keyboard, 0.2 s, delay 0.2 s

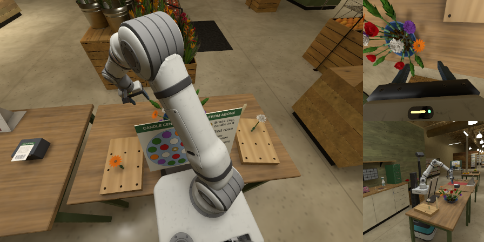R -225 547 543, 21 94 25, -94 27 -21, 73. Base. Head -14 54. Camera 830, 0 81 59, 100 0 0

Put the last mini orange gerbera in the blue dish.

> a25 f2 s39 i5 e4 j1
